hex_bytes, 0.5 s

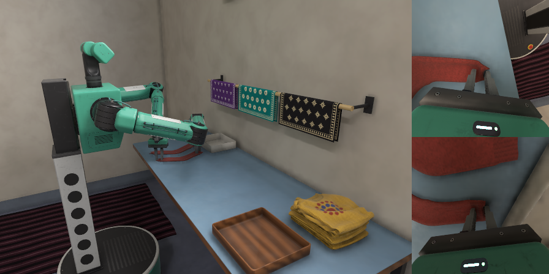R -66 623 1624, -1 100 2, 58 -1 82, 21. L -296 623 1520, -1 100 -1, -100 -1 9, 21. Base. Camera 637, -1 31 95, 100 3 0

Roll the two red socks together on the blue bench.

8047AC8038087F77FDEDE8027AB8017FD7F9803EEC800800800
